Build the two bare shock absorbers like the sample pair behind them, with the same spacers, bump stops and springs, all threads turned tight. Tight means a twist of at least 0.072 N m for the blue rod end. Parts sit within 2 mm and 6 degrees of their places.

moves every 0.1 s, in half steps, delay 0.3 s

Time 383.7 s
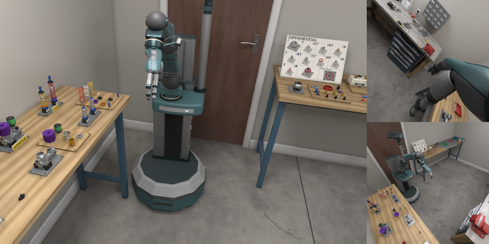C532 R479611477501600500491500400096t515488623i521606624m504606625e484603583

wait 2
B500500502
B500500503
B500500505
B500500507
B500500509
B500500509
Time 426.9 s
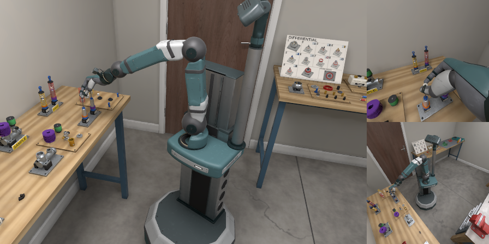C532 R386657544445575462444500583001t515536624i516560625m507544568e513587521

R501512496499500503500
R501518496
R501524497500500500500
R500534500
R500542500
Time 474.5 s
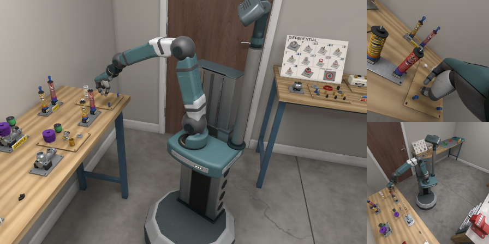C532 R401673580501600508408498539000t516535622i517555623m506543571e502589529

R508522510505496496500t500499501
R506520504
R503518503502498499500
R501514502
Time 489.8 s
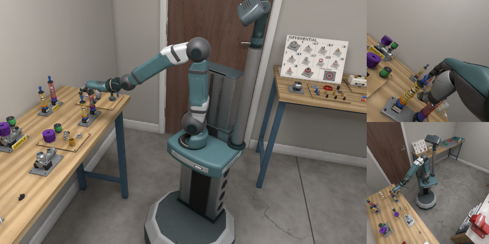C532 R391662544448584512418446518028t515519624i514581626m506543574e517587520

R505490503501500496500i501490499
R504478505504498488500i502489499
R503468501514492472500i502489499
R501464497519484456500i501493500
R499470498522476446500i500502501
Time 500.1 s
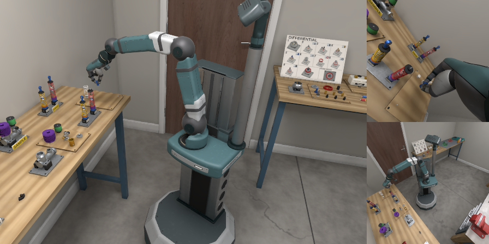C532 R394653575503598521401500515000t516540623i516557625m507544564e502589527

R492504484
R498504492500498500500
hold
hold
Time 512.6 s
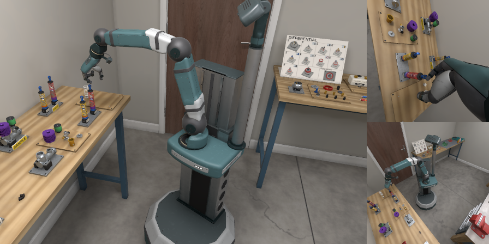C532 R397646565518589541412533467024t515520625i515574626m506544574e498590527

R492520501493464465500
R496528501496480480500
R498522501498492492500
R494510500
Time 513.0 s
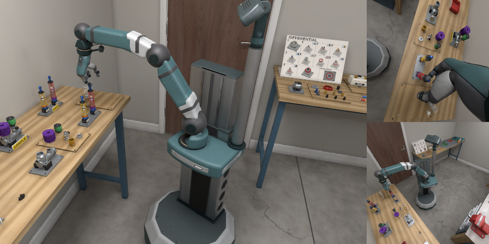C532 R395647565532581549448558437024t515520625i515574626m506544574e476600533

R487504500500514500500
R491500499500536500500
R495498497500552500500
R493500498500560500500
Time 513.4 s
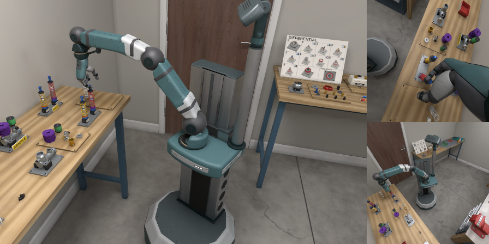C532 R393650565534580550455560434024t515520625i515574626m506544574e470604534

R494500500500560500500
R492500502501560502500i499502500
R492500502501560502500i498503499
R493498504501562502500
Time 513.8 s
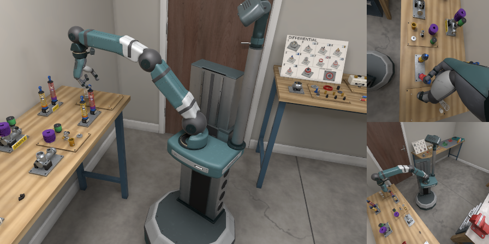C532 R393650564551580533433561456024t515520625i516573626m506544574e467607536

R494498506501562502500
R494500508501562502500
R496500508501562502500i497503500
R497498509501562502500i496504500
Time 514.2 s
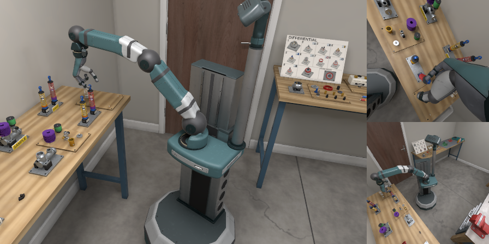C532 R392650562560580507421561490024t515520625i516573625m506544574e466608537

R498498513501562502500i496505501
R501498515501562502500
R503498516501548502500i495506500
R504500513500524500500
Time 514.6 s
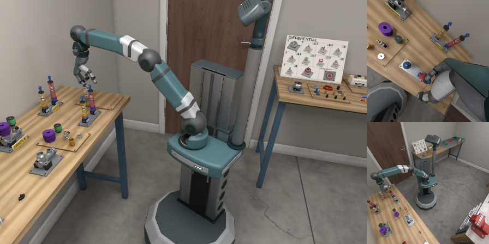C532 R391650561557579480425561526023t515520625i517572625m506544574e467608538

hold
R505500515500504500500i494506500
R506500513
Ri493507500
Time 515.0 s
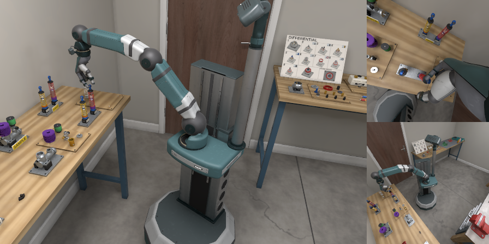C532 R391650561550580466434560545024t515520625i517573625m506544574e468606538

hold
R504498505500502500500i493507499
R501498491500498500500
R502494487i494507499
R502486493500500500500
R503472497t500488500i495515499
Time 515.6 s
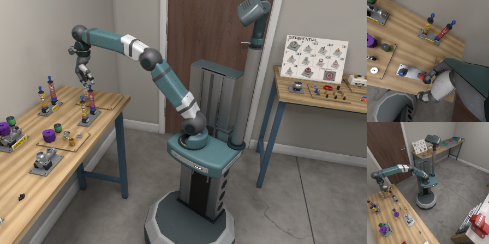C532 R390650560550580466434560545024t515520625i515574625m506544574e468606538

R508452498t500482500i495520498
R521438493i499514499
R537430490i503501500
R553436489500502500500i504494501
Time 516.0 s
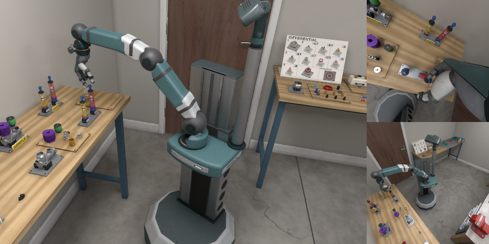C532 R391647559550580467433560544032t515517625i512584625m506544574e469606537

R566454489
R568472488499502498500
R558486491499502498500
R542494493
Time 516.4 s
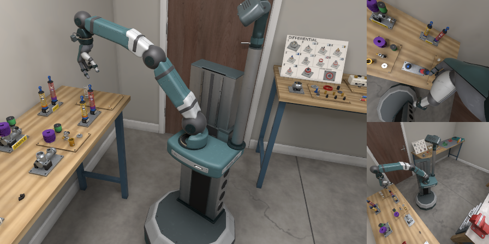C532 R398633557549580467433560545052t515502625i514595625m506544574e474602536

R526498496500502500500
R514500498
hold
hold
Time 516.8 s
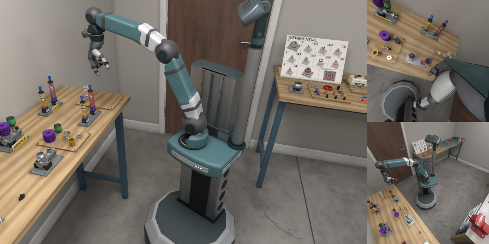C532 R411629554549580466434560546052t515502625i515592625m506544574e486595532

hold
hold
hold
hold
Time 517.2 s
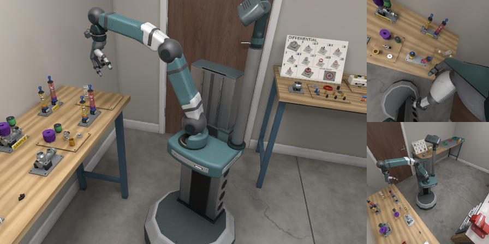C532 R413629554549580465435560546052t515502625i515592625m506544574e489594531

hold
hold
hold
hold
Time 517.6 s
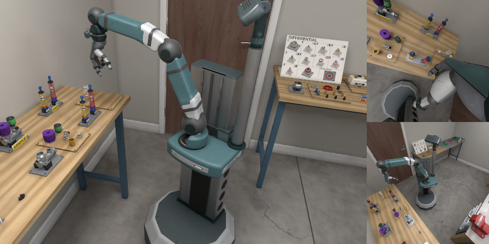C532 R413629554549580465435560546052t515502625i515592625m506544574e488594531

hold
hold
hold
hold
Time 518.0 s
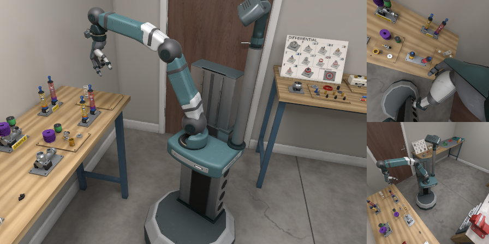C532 R413629554549580465435560546052t515502625i515592625m506544574e488594531

done
